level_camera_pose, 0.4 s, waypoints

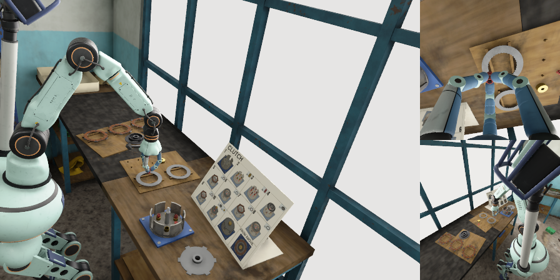R -151 824 1183, 0 100 0, 23 0 97, 7, tips 0 -12 145, 9 5 145, -11 6 146. Base. Camera 922, 7 48 88, 99 -15 0
R462706546500600500523500597007t500500500i500500500m500500500 B500500500

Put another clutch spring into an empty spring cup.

R476700513499600500506500600000t500510495i488494493m514492492
